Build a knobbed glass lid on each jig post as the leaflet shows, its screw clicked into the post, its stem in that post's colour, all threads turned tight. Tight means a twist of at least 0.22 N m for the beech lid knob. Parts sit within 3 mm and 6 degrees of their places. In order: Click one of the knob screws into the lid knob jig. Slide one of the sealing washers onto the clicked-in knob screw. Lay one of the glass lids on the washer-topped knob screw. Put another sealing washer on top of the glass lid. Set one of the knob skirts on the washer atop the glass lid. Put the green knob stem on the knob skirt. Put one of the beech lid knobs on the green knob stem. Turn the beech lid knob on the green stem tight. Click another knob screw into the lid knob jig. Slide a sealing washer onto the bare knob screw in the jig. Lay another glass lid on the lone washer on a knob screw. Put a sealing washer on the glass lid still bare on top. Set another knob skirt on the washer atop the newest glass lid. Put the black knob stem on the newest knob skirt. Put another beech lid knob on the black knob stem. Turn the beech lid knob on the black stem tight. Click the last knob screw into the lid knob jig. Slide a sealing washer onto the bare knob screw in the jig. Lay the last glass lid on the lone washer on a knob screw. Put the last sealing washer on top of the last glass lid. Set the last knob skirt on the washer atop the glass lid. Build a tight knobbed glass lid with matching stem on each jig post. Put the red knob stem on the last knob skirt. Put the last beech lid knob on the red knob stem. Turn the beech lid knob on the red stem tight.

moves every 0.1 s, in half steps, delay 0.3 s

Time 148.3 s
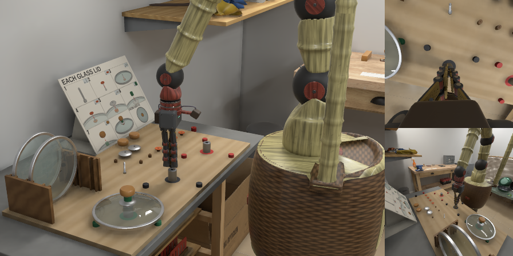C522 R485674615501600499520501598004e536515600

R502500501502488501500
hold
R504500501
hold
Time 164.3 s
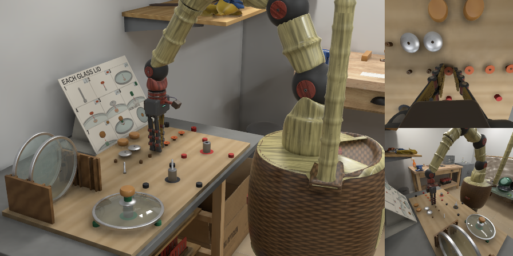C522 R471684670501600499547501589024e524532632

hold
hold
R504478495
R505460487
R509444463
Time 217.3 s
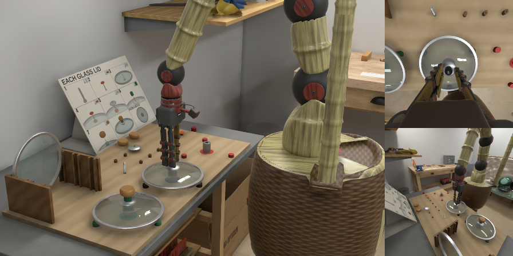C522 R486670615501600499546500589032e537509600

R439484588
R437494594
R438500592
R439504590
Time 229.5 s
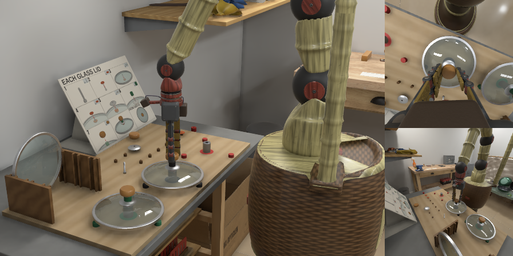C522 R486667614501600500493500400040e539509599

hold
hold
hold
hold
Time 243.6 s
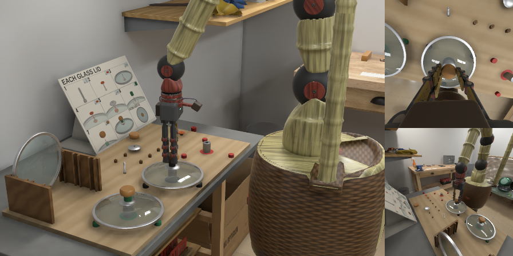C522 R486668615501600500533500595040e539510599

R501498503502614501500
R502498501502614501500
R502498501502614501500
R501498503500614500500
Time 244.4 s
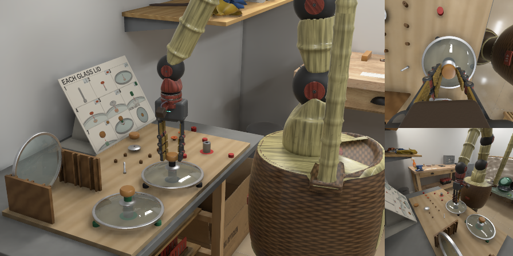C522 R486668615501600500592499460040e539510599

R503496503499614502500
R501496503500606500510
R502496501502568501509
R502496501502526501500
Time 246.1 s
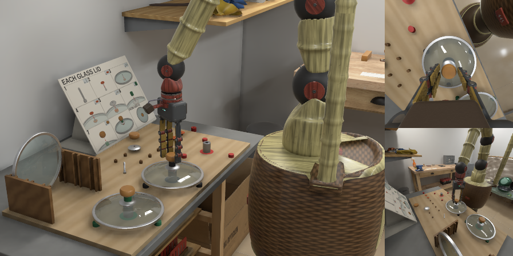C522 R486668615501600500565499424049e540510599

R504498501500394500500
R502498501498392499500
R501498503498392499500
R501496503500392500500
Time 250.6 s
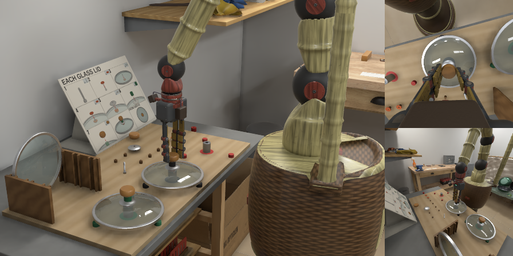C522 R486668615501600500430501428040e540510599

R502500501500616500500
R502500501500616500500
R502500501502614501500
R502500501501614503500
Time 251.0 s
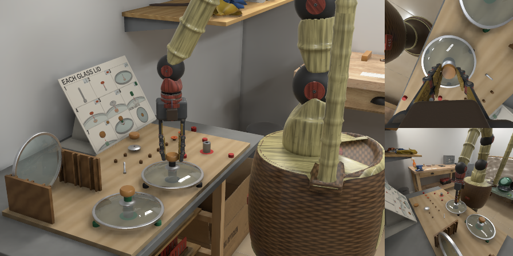C522 R486668615501600500401501513040e540510599

R502500501501616503500
R502500501499616502500
R502500501500614500500
R502500501500614500500
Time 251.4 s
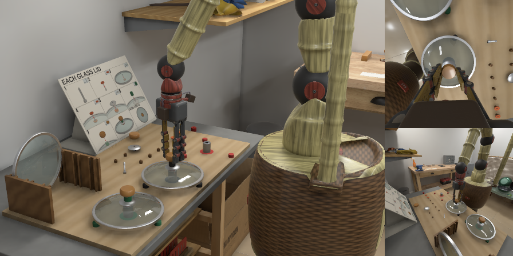C522 R486668615501600500434500575040e540510599

R502500501502616501500
R502500501501616503500
R502500501501614503500
R501498503500614500500
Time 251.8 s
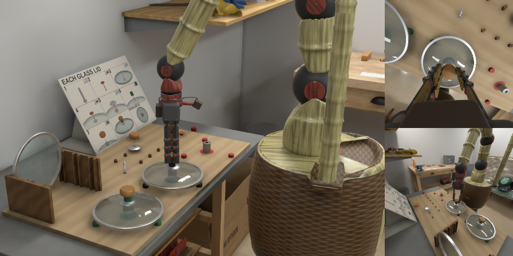C522 R486668615501600500511500599040e540510599

R501498503500616500500
R501498503502616501500
R502498501502614501500
R502498501502614501500
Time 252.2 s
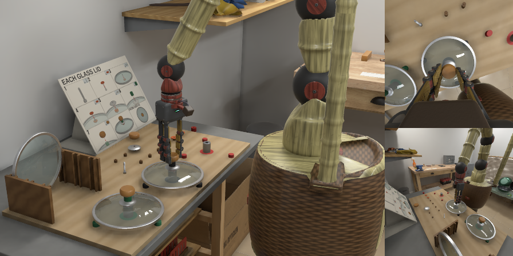C522 R486668615501600500581499559040e540510599

R501498503499614502500
R501498503499614502500
R502498501502614501500
R502498501502614501500
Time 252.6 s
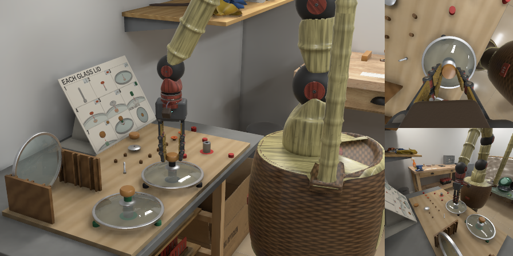C522 R486668615501600500598499480040e540510599

R504498501500614500500
R503498503499614502500
R504498501500606500510
R502498501502568501509
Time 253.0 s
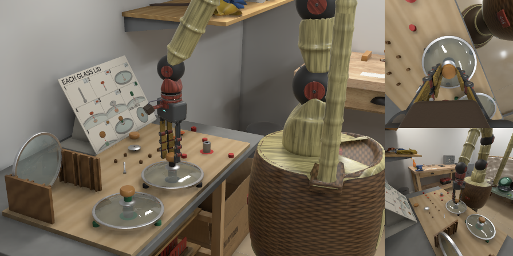C522 R486668615501600500552500414040e540510599

hold
hold
hold
R504496501
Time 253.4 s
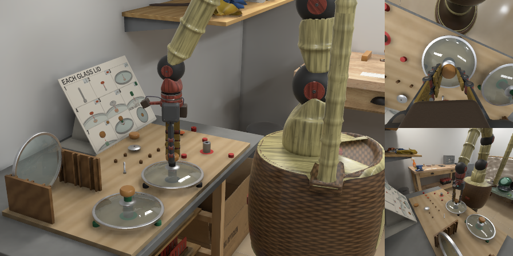C522 R486668615501600500493500400041e540510599

hold
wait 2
R502498501498458499500
R502498501498414499500
R501498503500394500500
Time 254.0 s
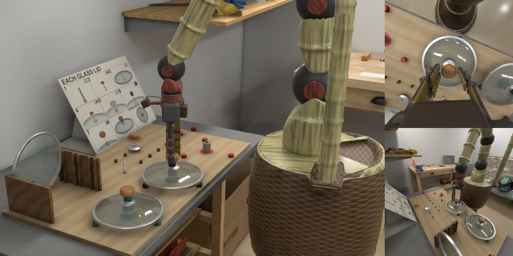C522 R486668615501600500493500400049e541510599

R502496501500392500500
R504496501500392500500
R504496501500392500500
R504498501498394499500
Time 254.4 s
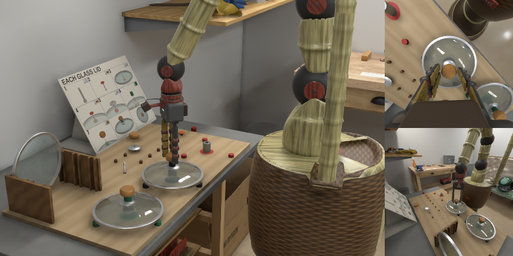C522 R486668615501600500541500409049e540511599

R502498501498394499500
R501498503500392500500
R501496503500392500500e490500503
R504496501500392500500
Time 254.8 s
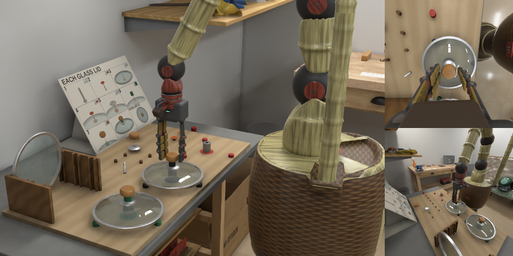C522 R486668615501600500594499465049e540510599

R502496501500394500500
R504498501500394500500
R502498501500392500500
R502498501498392499500
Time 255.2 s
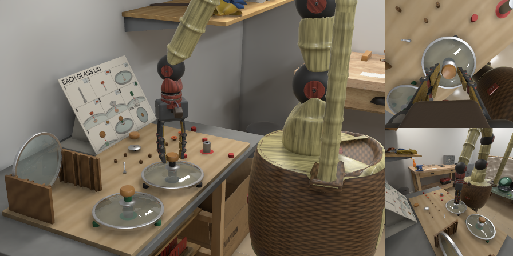C522 R486668615501600500591499541049e540510599

R502498501498394499500
R504496501500394500500
R504496501500392500500
R502496501500392500500
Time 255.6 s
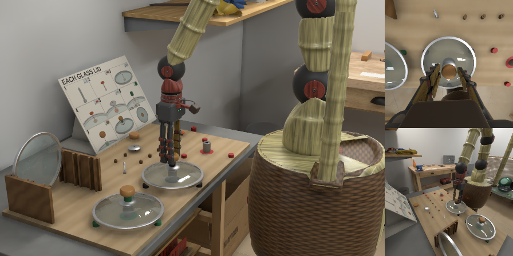C522 R486668615501600500536500593049e540510599

R502498501500394500500
R502498501500394500500
R504498501500392500500
R502496501500392500500
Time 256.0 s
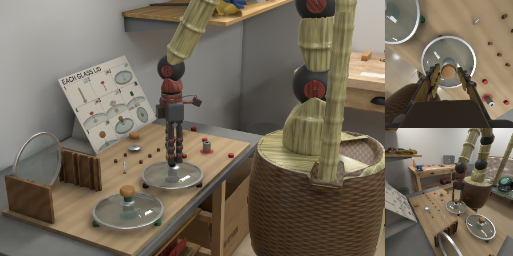C522 R486668615501600500451501587049e540510599

R502496501500392500500
R502496501500392500500
R504498501500394500500
R504498501500394500500
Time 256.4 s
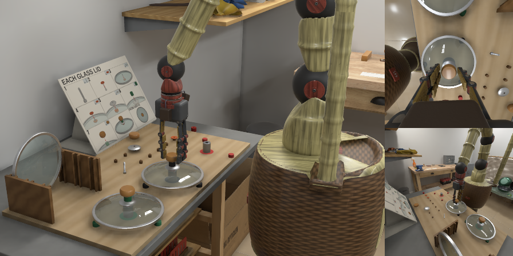C522 R486668615501600500407501536049e540510599

R502498501498392499500
R502496501498392499500
R501496503500400500500
R503496503500436500500
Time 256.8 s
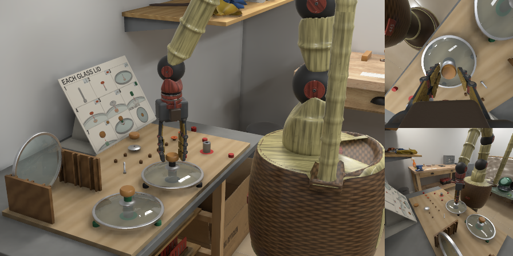C522 R486668615501600500408501460049e540510599

R504498501
hold
R502498501500500500486
hold
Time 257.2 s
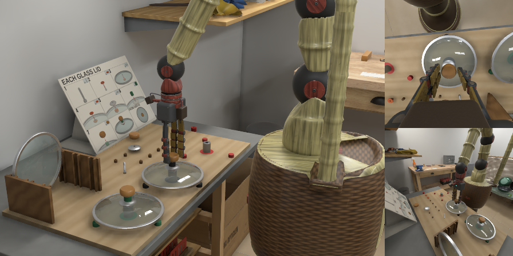C522 R486668615501600500452501412049e540510599

hold
hold
hold
hold
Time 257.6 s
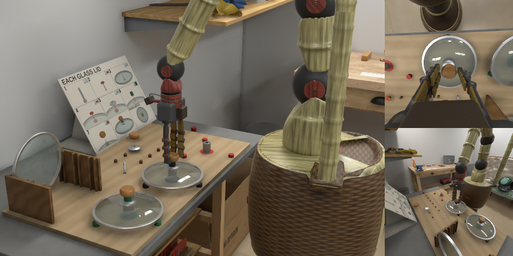C522 R486668615501600500454501411045e539510599

hold
R504496501499500502493
R504496501499500502504
hold
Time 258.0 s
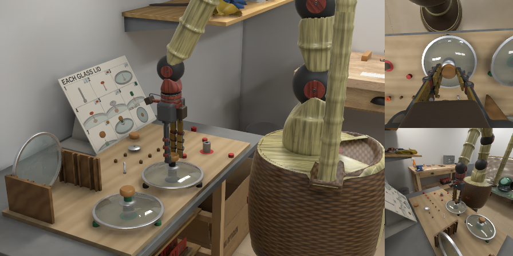C522 R486668615501600500454501411040e539510599

R502498501500502500500
R502498501500508500500
R502498501500522500500
R502498501500558500500
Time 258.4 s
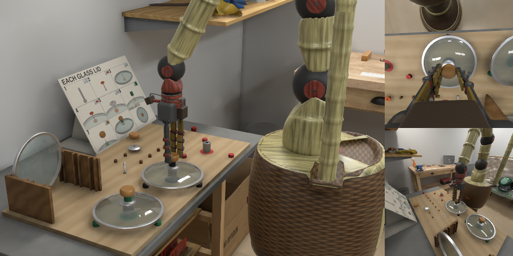C522 R486668615501600500453500412040e540510599

R502498501500592500500
R504498501499610502500
R504498501499612502500
R502498501500614500500
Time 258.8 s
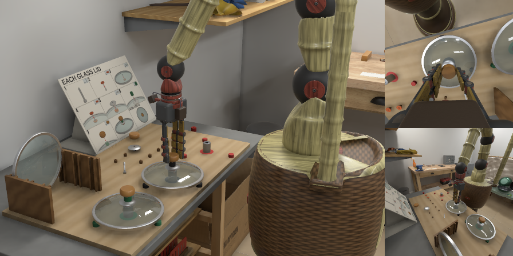C522 R486668615501600500430501429040e539510599

R502498501500614500500
R502498501502614501500
R502498501502614501500
R502498501500614500500
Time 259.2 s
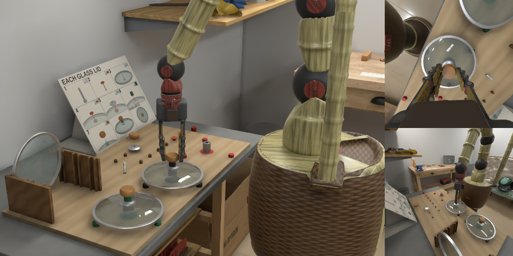C522 R486668615501600500400501503040e540510599

R502498501499614502500
R502498501501614503500
R502498501502614501500
R502498501500614500500
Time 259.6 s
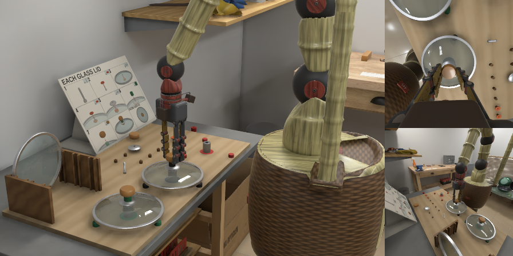C522 R486668615501600500434501576040e539510599

R502498501500614500500
R502498501502614501500
R502498501502612501500
R502498501501612503500
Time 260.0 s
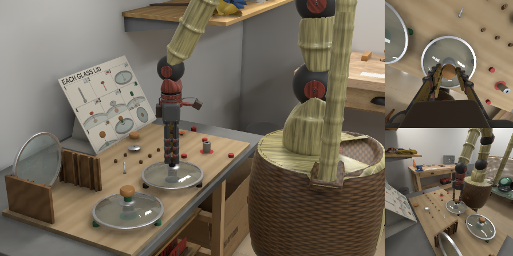C522 R486668615501600500511500599040e540510599

R501498503501614503500
R501498503500614500500
R501498503500614500500
R502498501500614500500
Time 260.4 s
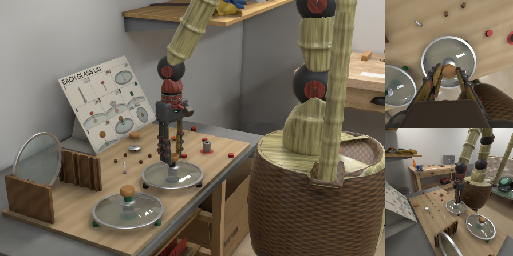C522 R486668615501600500581500559040e540510599

R502498501502614501500
R502498501502614501500
R502498501500614500500
R503498503499614502500
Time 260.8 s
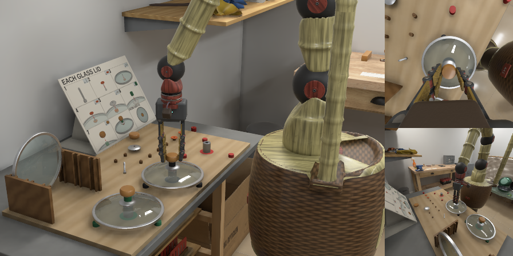C522 R486668615501600500598499481040e540510599

R503498503499614502500
R502498501500614500500
R502498501500606500510
R502496501500568500509
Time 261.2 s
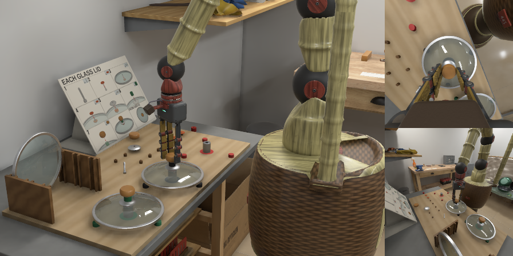C522 R486668615501600500552500415040e540511599

hold
R502496501500504500500
hold
R504496501
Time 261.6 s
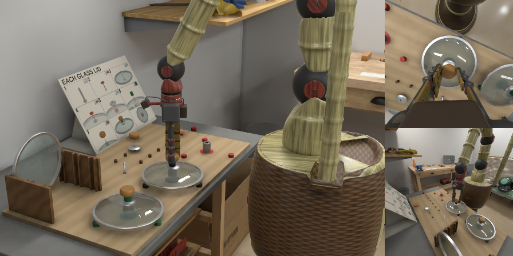C522 R486668615501600500493500400040e540511599

hold
hold
hold
R502498501500454500500
R502498501500408500500
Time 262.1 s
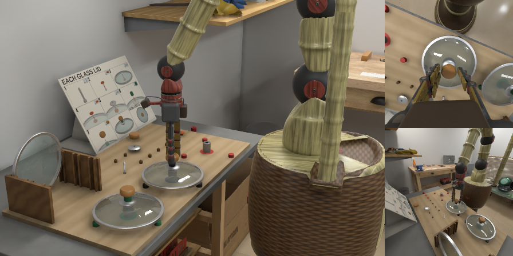C522 R486668615501600500493500400049e540510599

R502498501500388500500
R504496501500388500500
R504496501500386500500
R502496501498386499500
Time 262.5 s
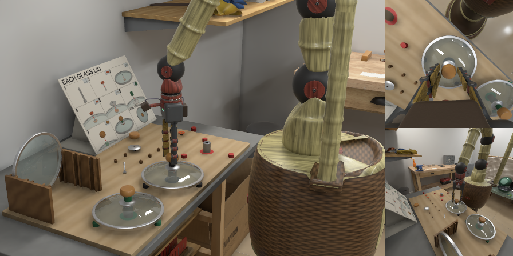C522 R486668615501600500535500406049e540511599

R502498501498386499500
R501498503500388500500
R503498503500388500500
R504496501500386500500
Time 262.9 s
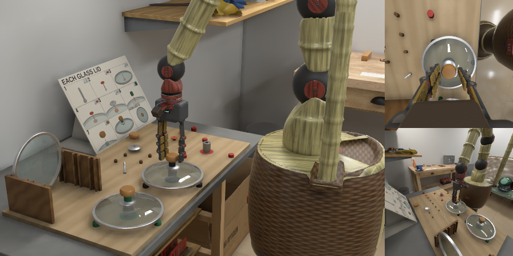C522 R486668614501600500592499462049e540510599

R504496501498386499500
R502496501498388499500
R502498501500388500500
R502498501500386500500
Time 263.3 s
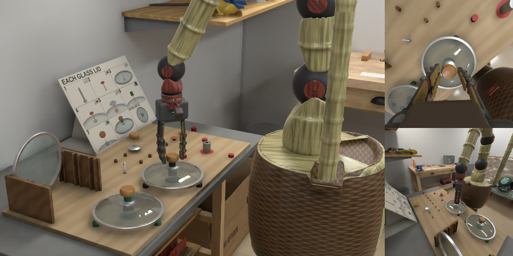C522 R486668615501600500591499542049e540510599

R502498501500386500500
R501496503500388500500
R504496501500388500500
R504496501500386500500
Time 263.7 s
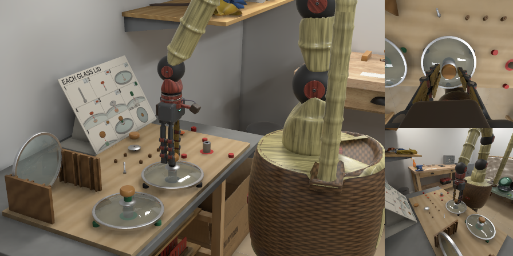C522 R486668615501600500521500598049e540510599

R502498501500386500500
R502498501500388500500
R502498501500388500500
R502496501500386500500
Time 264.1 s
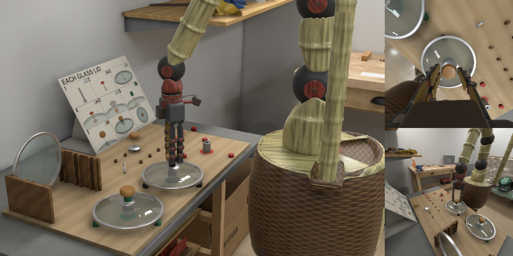C522 R486668615501600500451500587049e540510599

R502496501500386500500
R504498501500386500500
R504498501498388499500
R504498501498388499500
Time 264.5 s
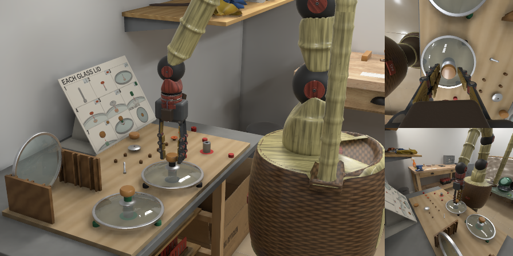C522 R486668615501600500403500523049e540510599

R501496503500388500500
R502496501500394500500
R502496501500432500500
R502498501500474500500
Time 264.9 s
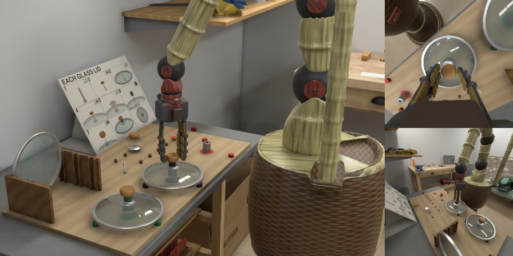C522 R486668615501600500417501444049e540510599

hold
R504498501500500500485
hold
hold
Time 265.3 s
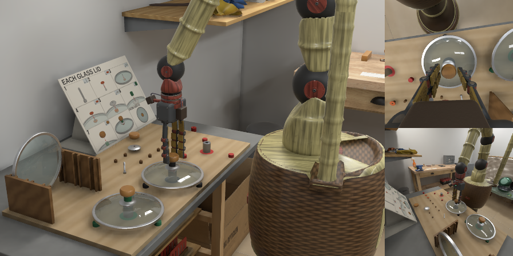C522 R486668615501600500446501416049e540510599

R502496501
hold
hold
hold
R502496501499500502493
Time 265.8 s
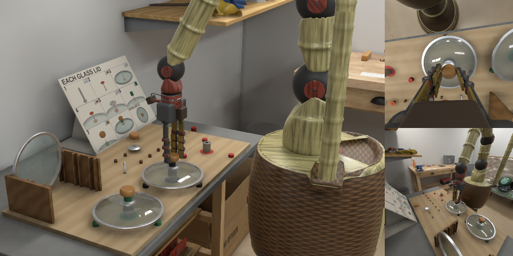C522 R486668615501600500446501416041e540510599

R502496501499500502504
hold
R501498503500502500500
R501498503500508500500
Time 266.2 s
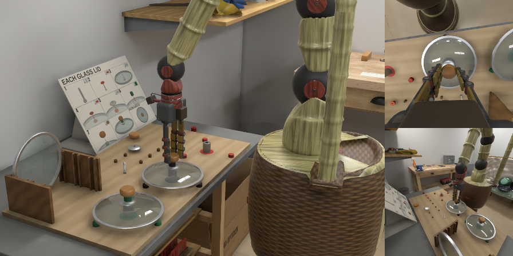C522 R486668615501600500446500416040e540510599

R502498501500522500500
R502500501500554500500
R502500501499586502500
R502500501501604503500
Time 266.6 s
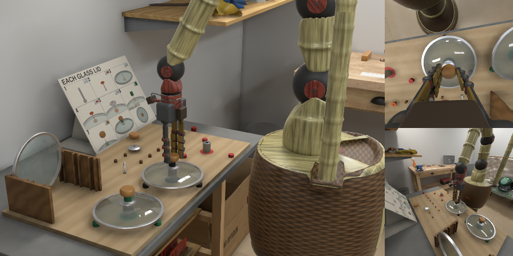C522 R486668615501600500442501418040e540510599

R502498501502608501500
R502498501500608500500
R501498503499606502500
R504498501499606502500
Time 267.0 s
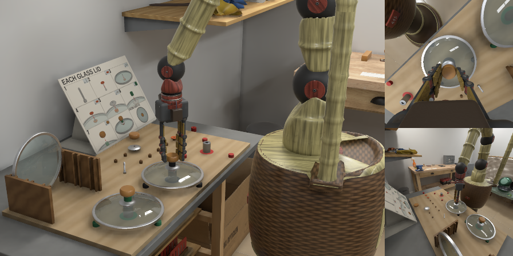C522 R486668615501600500406501467040e540510599

R502498501502606501500
R502498501502608501500
R502498501500608500500
R504498501499606502500
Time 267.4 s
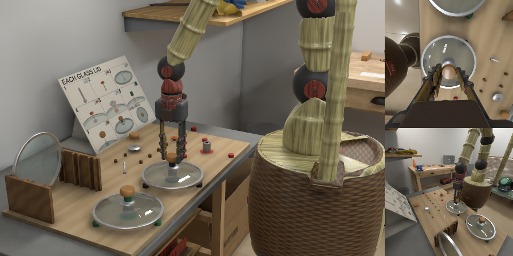C522 R486668615501600500410501543040e540511599

R504498501499606502500
R502498501502608501500
R502498501500608500500
R502498501500606500500
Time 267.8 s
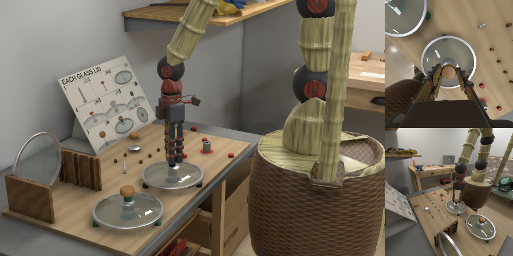C522 R486668615501600500465500594040e540511599

R504498501502606501500
R502498501502606501500
R502498501502606501500
R502498501500608500500
